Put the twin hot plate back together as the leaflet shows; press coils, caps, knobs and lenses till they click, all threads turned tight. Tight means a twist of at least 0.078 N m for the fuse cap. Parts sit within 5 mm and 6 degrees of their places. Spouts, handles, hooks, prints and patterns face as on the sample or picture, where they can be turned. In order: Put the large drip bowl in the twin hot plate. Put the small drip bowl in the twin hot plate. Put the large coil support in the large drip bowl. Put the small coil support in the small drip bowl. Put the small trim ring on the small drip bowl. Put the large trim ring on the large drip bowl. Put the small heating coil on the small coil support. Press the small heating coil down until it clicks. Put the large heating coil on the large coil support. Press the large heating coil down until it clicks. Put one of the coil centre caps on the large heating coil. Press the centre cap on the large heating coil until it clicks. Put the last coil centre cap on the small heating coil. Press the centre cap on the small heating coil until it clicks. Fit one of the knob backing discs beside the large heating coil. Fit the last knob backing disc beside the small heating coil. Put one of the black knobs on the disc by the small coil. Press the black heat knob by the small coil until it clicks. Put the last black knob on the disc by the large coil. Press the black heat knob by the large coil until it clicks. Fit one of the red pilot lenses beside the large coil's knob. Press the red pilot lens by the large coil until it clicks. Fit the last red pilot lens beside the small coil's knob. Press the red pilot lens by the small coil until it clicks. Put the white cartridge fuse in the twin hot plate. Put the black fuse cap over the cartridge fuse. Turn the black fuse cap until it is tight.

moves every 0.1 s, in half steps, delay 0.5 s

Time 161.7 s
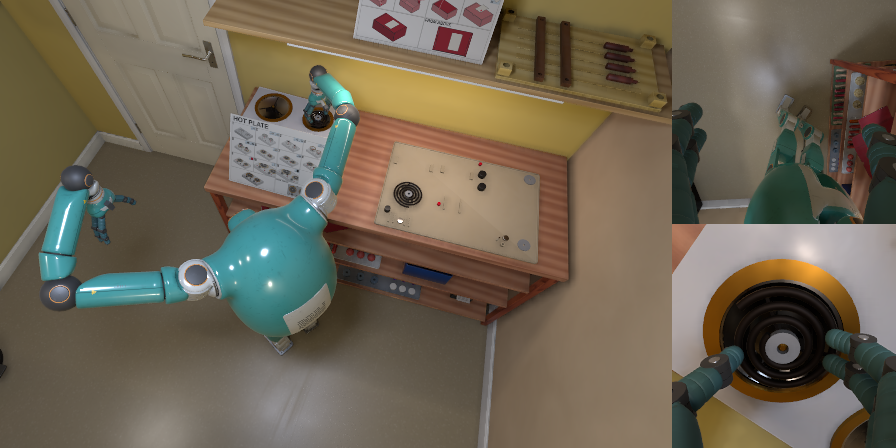C562 R486839565497600500415498448067t500457646i512542646m488541646e517768497 L334780396500600501538499592126t500575645i512426647m488426647e330749325

R605502454497466497500t500494497
R605502454498462499500t500497498
R603502452498460499500t500498499
R603502452498458499500t500499500
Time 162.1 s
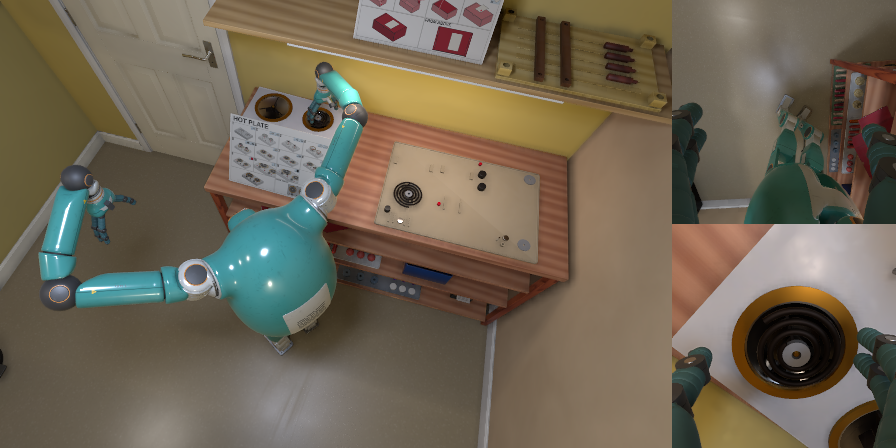C562 R494832562497600501418498443126t500425644i512572645m488572645e524764494 L334780396500600501538499592126t500575645i512426647m488426647e330749325

R605502454498460499500
R603504455498462499500t500501500
R598510456498468499500
R587518460498474499500
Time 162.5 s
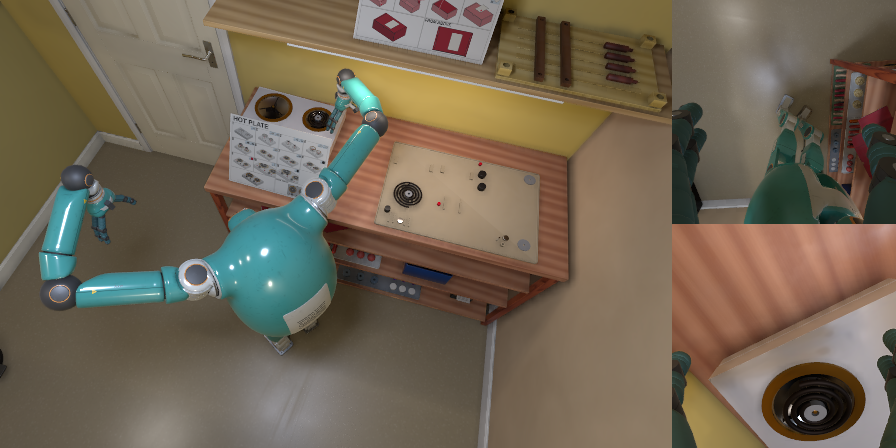C562 R517832552498600500436499423126t500415639i512584640m488584640e540761483 L334780396500600501538499592126t500575645i512426647m488426647e330749325

R569532469498480499500
R549542478500488500500
R527542489501494498500
R512534494
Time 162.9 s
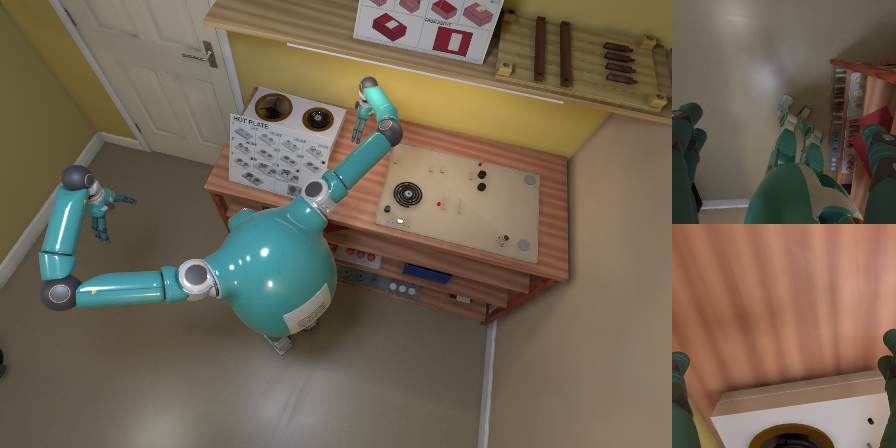C562 R539832542499600500461499408126t500414639i512585640m488585640e552759471 L334780396500600501538499592126t500575645i512426647m488426647e330749325

R503520500
hold
hold
hold
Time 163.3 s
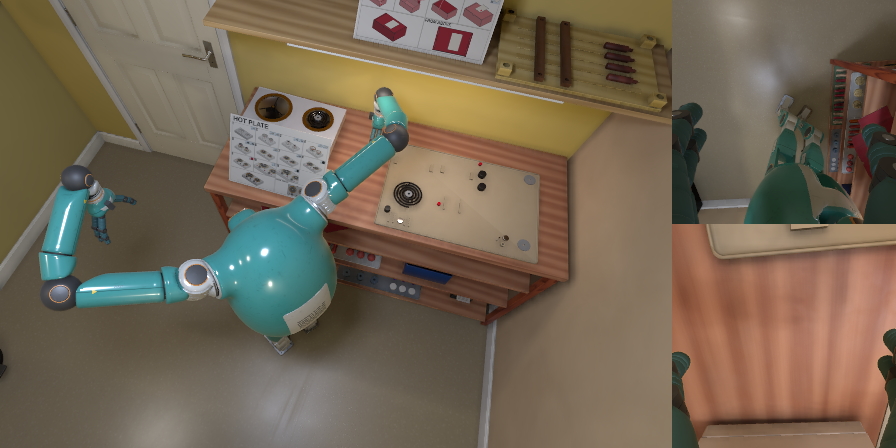C562 R553840536499600500473499404126t500415639i512585640m488585640e556758465 L334780396500600501538499592126t500575645i512426647m488426647e330749325

B501501497
B504505486
B509509472
B514514458
B518518446
